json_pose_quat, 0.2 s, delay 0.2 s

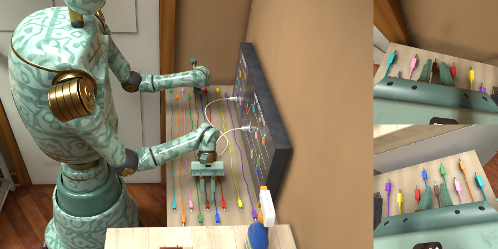R 456 -296 38, -4 -69 -72, -100 7 -1, 22. L 500 361 41, 4 72 -70, 100 -6 -1, 22. Base. Camera 257 -1037 1026, 11 74 -66, 99 -12 4
{"right": {"position": [0.456, -0.296, 0.038], "rotation": [0.270, 0.632, -0.679, 0.258], "gripper": 0.022}, "left": {"position": [0.500, 0.361, 0.041], "rotation": [0.269, -0.670, -0.632, -0.281], "gripper": 0.022}, "base": [0.000, 0.000, 0.000]}

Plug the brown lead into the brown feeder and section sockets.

{"right": {"position": [0.456, -0.297, 0.016], "rotation": [0.273, 0.632, -0.677, 0.260]}, "left": {"position": [0.500, 0.360, 0.016], "rotation": [0.268, -0.673, -0.629, -0.282]}}
